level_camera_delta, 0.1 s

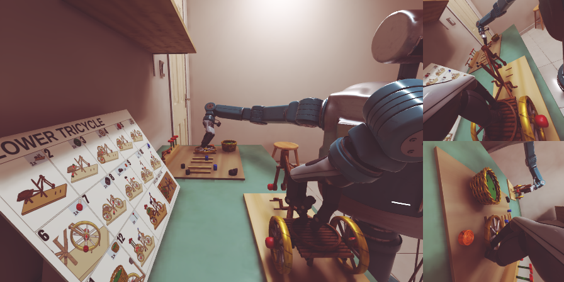R -48 293 1019, -47 87 -16, 32 1 -95, 0, tips 15 39 124, 16 55 125, 6 44 72. L 173 229 309, 0 100 0, 49 0 -87, 0, tips 14 -35 124, 16 -56 126, 6 -44 74. Base. Camera 1121, 0 25 97, 100 1 0

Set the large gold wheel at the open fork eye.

R499499500t501513495i503487495m500500497 L499505499500500500502t498500500i499496501m500500499 B500500500
